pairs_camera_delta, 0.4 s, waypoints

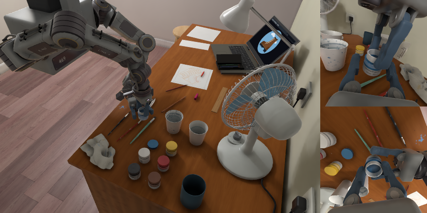R -71 13 919, -1 73 68, -61 -54 57, 35. L -72 29 941, 38 63 -67, -92 25 -29, 60. Base. Camera 749, 1 -73 -68

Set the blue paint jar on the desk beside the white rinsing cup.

R: position x=+6 y=+3 z=-2 rotation rx=+0.0 ry=+0.7 rz=+0.7 grip=-9 | L: position x=-12 y=-18 z=+20 rotation rx=+1.1 ry=+0.4 rz=+0.4 | base forward=+0 left=+0 turn_left=+0.0
